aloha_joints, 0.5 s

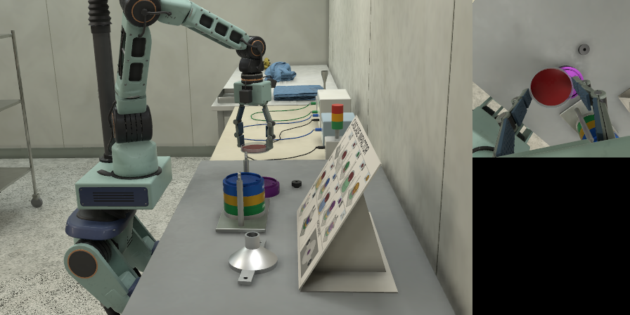R joints 68 23 95 122 -26 62 -25, 377 82 1000, 2 0 -100, 90 -44 1, 85. Torso joints 305. Base. Camera 501 -1590 1442, -10 95 -28, 99 10 -4
[1.195, 0.395, 1.656, 2.129, -0.455, 1.077, -0.430, 0.62, 0.305, 0.000, 0.000, 0.000]

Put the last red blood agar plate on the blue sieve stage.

[1.660, 0.576, 2.000, 2.083, -0.537, 1.353, -0.583, 0.58, 0.305, 0.000, 0.000, 0.000]
